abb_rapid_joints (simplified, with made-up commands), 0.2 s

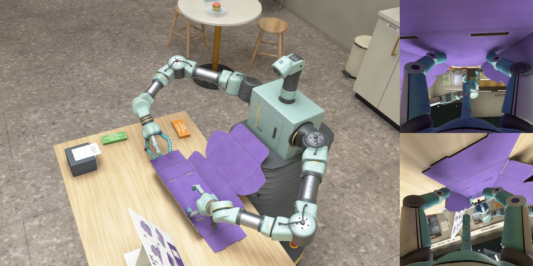R joints 99 57 -116 87 -49 70 38, 500 -232 867, -4 77 -64, -59 50 63, 70, tips 0 -43 146, 37 22 146, -37 22 145. L joints 76 45 -88 101 -75 54 50, 480 55 836, -4 -79 -61, 89 26 -39, 83, tips 0 50 147, 43 -25 147, -42 -24 146. Torso joints 256. Base. Camera 1046 906 2127, -41 -62 -67, -85 52 4
T_ROB_R: MoveAbsJ [99.1,57.5,-116.0,87.5,-49.5,69.7,37.8], v10, fine, tool0;
T_ROB_R: g_MoveTo 70.0;
T_ROB_R: Set_thumb [0.0,-43.2,145.5];
T_ROB_R: Set_index [37.3,21.5,145.5];
T_ROB_R: Set_middle [-37.0,21.6,145.3];
T_ROB_L: MoveAbsJ [75.8,45.4,-87.6,101.4,-74.8,53.8,49.9], v10, fine, tool0;
T_ROB_L: g_MoveTo 82.6;
T_ROB_L: Set_thumb [0.0,50.0,146.8];
T_ROB_L: Set_index [43.3,-25.0,146.8];
T_ROB_L: Set_middle [-41.7,-23.8,146.2];
Set_torso [256.5];
Set_base [0.0,0.0,0.0];

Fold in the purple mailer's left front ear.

T_ROB_R: MoveAbsJ [98.0,53.9,-114.1,83.9,-52.1,69.7,28.9], v100, fine, tool0;
T_ROB_R: g_MoveTo 70.1;
T_ROB_R: Set_thumb [0.0,-43.6,145.5];
T_ROB_R: Set_index [37.6,21.7,145.5];
T_ROB_R: Set_middle [-36.9,21.1,145.4];
T_ROB_L: MoveAbsJ [74.9,45.3,-88.1,101.2,-75.3,52.9,49.9], v40, fine, tool0;
T_ROB_L: g_MoveTo 89.3;
T_ROB_L: Set_thumb [0.0,52.0,146.8];
T_ROB_L: Set_index [54.6,-16.8,146.8];
T_ROB_L: Set_middle [-42.1,-23.9,146.2];
Set_base [0.0,-0.1,0.0];
